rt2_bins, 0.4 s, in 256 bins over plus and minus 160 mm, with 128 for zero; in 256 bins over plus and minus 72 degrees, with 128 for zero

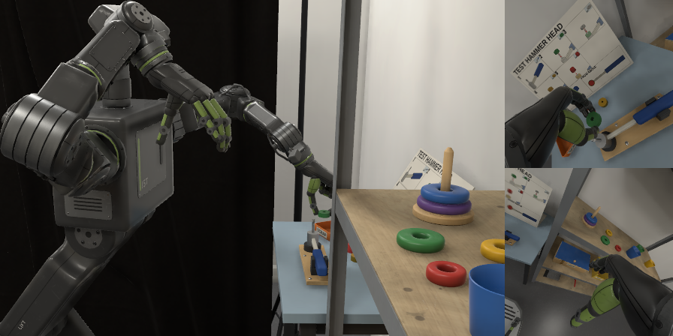R 270 -220 424, 0 0 -100, 100 -1 0, 96, tips 15 -12 123, 21 106 124, 4 106 125, -13 107 122, -28 104 102. L 458 311 137, 1 0 -100, -98 -19 -1, 24, tips 15 -25 124, 24 -65 126, 7 -64 125, -10 -43 56, -22 -42 51. Base. Camera 591 -1173 636, -21 94 -25, 98 22 1

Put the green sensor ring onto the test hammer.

0 127 128 128 128 128 128 0 128 128 128 128 128 128 128 128 128 128 128 128 128 128 128 105 146 118 128 128 128 230 127 131 129 128 127 128 128 127 128 128 128 128 128 128 128 128 128 128
